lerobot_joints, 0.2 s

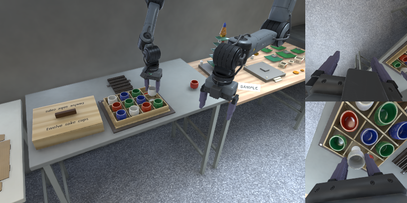R joints -11 27 -30 88 -35 -60 -133, 252 -215 95, -1 0 -100, 34 -94 0, 49. L joints -3 1 -8 101 7 -98 2, 414 207 268, 0 0 -100, 0 -100 0, 94. Torso joints 753. Base. Camera 1028 411 770, -62 -50 -61, -62 78 0
{"right_j1.pos": -11.2, "right_j2.pos": 26.6, "right_j3.pos": -29.8, "right_j4.pos": 88.4, "right_j5.pos": -35.2, "right_j6.pos": -60.3, "right_j7.pos": -132.8, "right_grip.pos": 52, "left_j1.pos": -2.6, "left_j2.pos": 1.4, "left_j3.pos": -8.2, "left_j4.pos": 101.0, "left_j5.pos": 6.8, "left_j6.pos": -98.3, "left_j7.pos": 1.6, "left_grip.pos": 100, "t1.pos": 752.9, "forward.pos": 0.0, "left.pos": 0.0, "turn_left.pos": 0.0}

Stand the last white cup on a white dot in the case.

{"right_j1.pos": -11.1, "right_j2.pos": 26.8, "right_j3.pos": -30.2, "right_j4.pos": 88.2, "right_j5.pos": -34.7, "right_j6.pos": -60.0, "right_j7.pos": -133.0, "right_grip.pos": 42, "left_j1.pos": -2.6, "left_j2.pos": 1.4, "left_j3.pos": -8.2, "left_j4.pos": 101.0, "left_j5.pos": 6.8, "left_j6.pos": -98.3, "left_j7.pos": 1.5, "left_grip.pos": 100, "t1.pos": 753.0, "forward.pos": 0.0, "left.pos": 0.0, "turn_left.pos": 0.0}
